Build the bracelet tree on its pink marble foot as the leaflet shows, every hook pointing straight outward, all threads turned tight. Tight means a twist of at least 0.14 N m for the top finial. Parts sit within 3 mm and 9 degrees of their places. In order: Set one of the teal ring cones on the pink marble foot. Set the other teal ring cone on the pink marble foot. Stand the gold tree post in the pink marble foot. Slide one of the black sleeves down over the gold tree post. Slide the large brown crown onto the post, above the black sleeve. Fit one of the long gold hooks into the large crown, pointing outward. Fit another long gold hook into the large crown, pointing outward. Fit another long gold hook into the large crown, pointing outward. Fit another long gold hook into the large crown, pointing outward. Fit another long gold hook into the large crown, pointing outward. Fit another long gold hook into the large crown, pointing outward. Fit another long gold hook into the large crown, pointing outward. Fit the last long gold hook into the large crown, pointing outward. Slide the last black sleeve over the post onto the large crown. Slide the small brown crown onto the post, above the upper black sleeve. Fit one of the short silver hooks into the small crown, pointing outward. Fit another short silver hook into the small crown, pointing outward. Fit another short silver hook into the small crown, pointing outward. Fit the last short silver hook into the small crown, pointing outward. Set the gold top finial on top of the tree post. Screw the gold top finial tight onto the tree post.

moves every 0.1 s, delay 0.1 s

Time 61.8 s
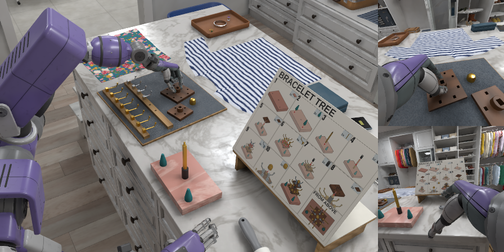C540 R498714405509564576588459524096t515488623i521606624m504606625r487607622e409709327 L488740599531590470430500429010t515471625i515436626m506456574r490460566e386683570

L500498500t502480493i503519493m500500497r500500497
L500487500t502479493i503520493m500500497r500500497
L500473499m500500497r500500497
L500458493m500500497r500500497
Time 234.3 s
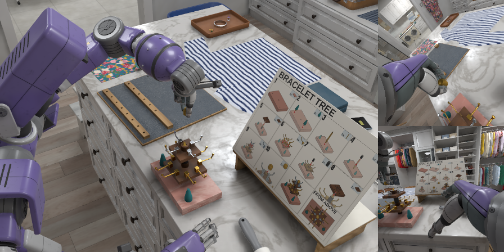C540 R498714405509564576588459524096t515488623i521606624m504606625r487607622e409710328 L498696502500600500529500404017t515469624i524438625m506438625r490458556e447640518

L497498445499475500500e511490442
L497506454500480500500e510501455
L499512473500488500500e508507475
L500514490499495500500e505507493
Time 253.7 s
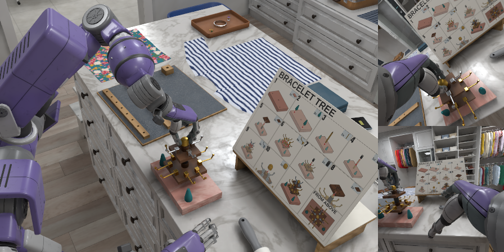C540 R498714405509564577588459524096t515488623i521606624m504606625r487607622e409711327 L496702479500600500403500475017t516469624i523437625m505438625r490458556e433641540

L500500501499551500500e482523531
L500500501499549501500
L500500500499546501500
L501500500499546501500t500479492m501510495
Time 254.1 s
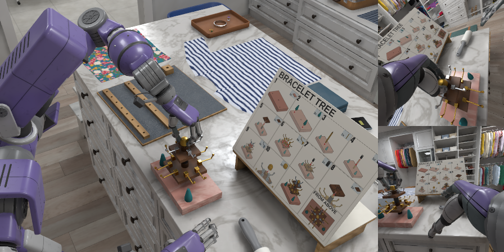C540 R498714405509564577588459524096t515488623i521606624m504606625r487607622e409711327 L496702479500600501413499549017t516469624i523437625m505438625r490457556e428651550

L501500501499545500500
L500500501499545500500
L500500500500548500500t499480493
L501500500501552500500
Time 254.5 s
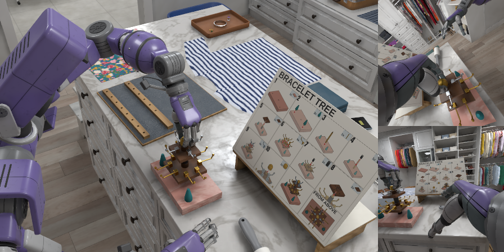C540 R498714405509564576588459524096t515488623i521606624m504606625r487607622e409710327 L496702479500600500464500593017t516469624i523437625m507437625r490457556e435662548

L501500500500554500500e533510467
L500500500500555500500
L500500500500548500500
L500500500501541500500e523499462
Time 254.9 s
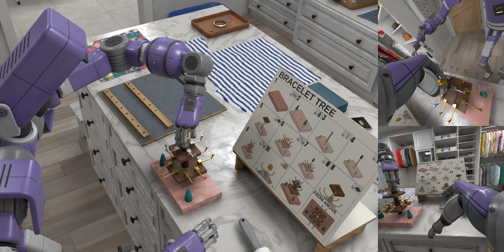C540 R498714405509564576588459524096t515488623i521606624m504606625r487607622e409710327 L496702479500600499541501591017t515469624i523437625m507437625r490457556e449666533

L500500500501533499500
L500500500501527499500
L500500500501516500500
hold
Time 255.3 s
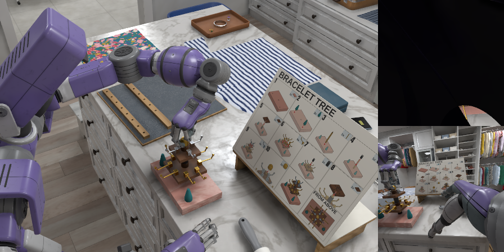C540 R498714405509564576588459524096t515488623i521606624m504606625r487607622e409710327 L496702479499600499577501564017t515469624i523437625m507437625r490457556e454666522

hold
Lt500483494i499509497m499510496
Lt500493498i500504499m500504499
Lt500501500i500499500m501500500
Lt500501500m501499500
Lt500501500i499498500m500498500
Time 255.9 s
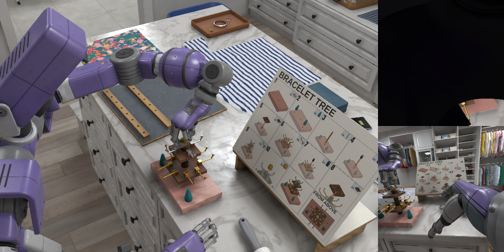C540 R498714405509564576588459524096t515488623i521606624m504606625r487607622e409710328 L496702479499600499578501562021t515472624i524436625m507435626r490457556e454666522

Lt500501500i499498500m500498500
Lt500504500i500495500m500496500
Lm500496499r500502505
Lr500501505
Lr500500506
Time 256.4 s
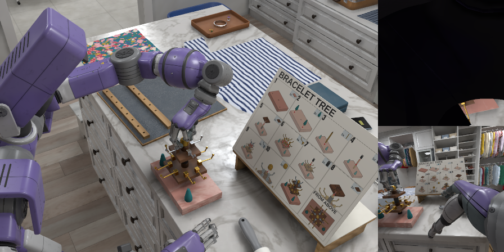C540 R498714405509564577588459524096t515488623i521606624m504606625r487607622e409710328 L496702479499600500578501562029t514475624i523431625m507431625r490459559e454666522

Lr500501506
L500500500500499500500
L500500500500498500500
L500500500501493500500r500500501
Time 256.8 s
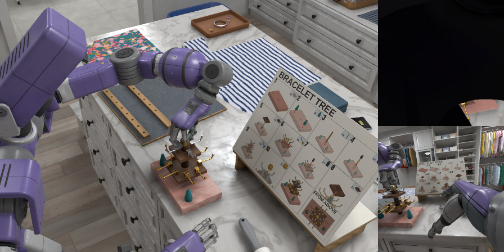C540 R498714405509564577588459524096t515488623i521606624m504606625r487607622e409710328 L496702479500600500578501563030t514475624i524431625m507430625r490460565e454666522

L500500500501486500500
L500500500500472500500e486497527
L500500500500456499500
L499499501500448500500
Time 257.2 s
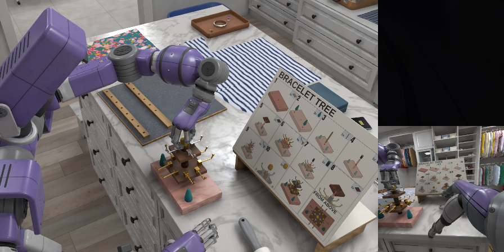C540 R498714405509564577588459524096t515488623i521606624m504606625r487607622e409711327 L496702479500600501554500584030t514475624i524431625m507430625r490460566e448665533

L499498501500445500500e466495543
L500499500500444500500e465487537
L500500499499447499500
L500500499499448499500e471476519
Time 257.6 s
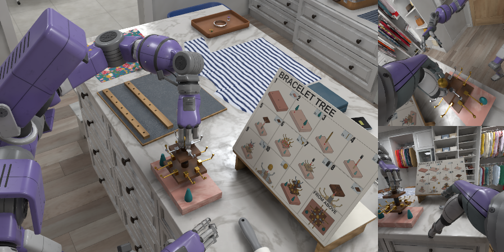C540 R498714405509564577588459524096t515488623i521606624m504606625r487607622e409710328 L496702479499600502475498597030t514475624i524431625m507430625r490460566e434661549

L499500500499452499500
L499499500499455499500e485472501
L500500499499456500500
L500500499500455500500e503482489
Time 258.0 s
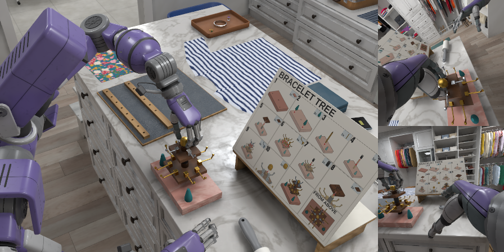C540 R498714405509564577588459524096t515488623i521606624m504606625r487607622e409711327 L496702479500600500418499557030t514475624i524431625m507430625r490460566e428649550

L500500499500453500500e512490485
L501499499500448500500
L501499500500446500500
L501499499501447500500e524480458
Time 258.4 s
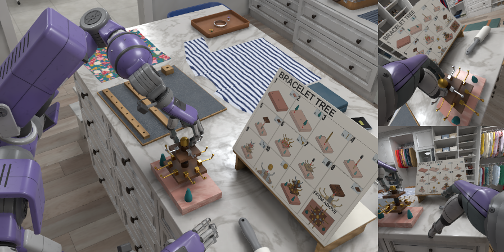C540 R498714405509564576588459524096t515488623i521606624m504606625r487607622e409710327 L496702479499600499401499487030t514475624i524431625m507430625r490460566e435643540

L500500499501456500500
L500500500501466500500
L500500500500473501500
L500500500500477501500
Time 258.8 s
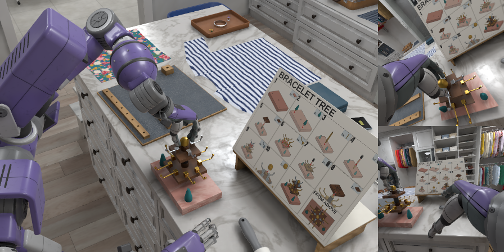C540 R498714405509564576588459524096t515488623i521606624m504606625r487607622e409710327 L496702479500600500426500433030t514475624i524431625m507430625r490460566e442639526

L500500500501486500500
L500501500501495500500
L500500500e499496497
hold
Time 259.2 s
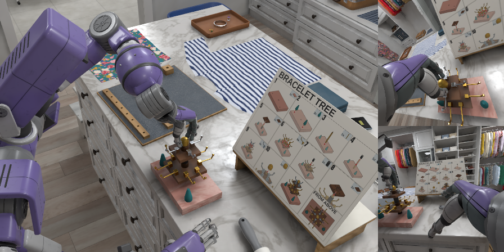C540 R498714405509564576588459524096t515488623i521606624m504606625r487607622e409710327 L496702479500600500439500421030t514475624i524431625m507430625r490460566e443638523

hold
Lt501499500i500502500m499501500
Lt501496500i500505500m499504500
Lt500496500
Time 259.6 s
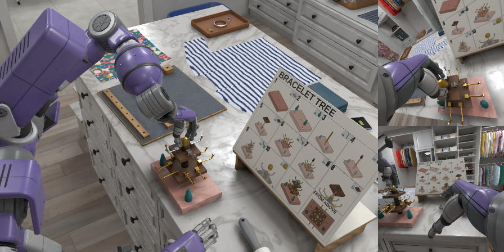C540 R498714405509564576588459524096t515488623i521606624m504606625r487607622e409710327 L496702479500600500438500421027t515474624i524433625m506431625r490460566e443638523

Lt500496500i500505500m500504500
Lt500496500i500505500m500504500
Lt500501500i500501500m500504500
Li500499500m500504501
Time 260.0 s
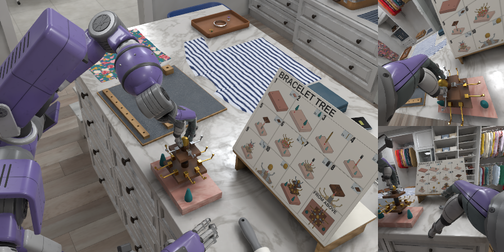C540 R498714405509564576588459524096t515488623i521606624m504606625r487607622e409710327 L496702479500600500438500421022t515473624i524437626m506437625r490460566e443638523

Lt500495499i500503499m500501500
Lt501485496i499508498m500503498r500500498
Lt501482495i499509498m500505497r500500497
Lm500506497r500500497
L499500500500507500500i498509497r500500497
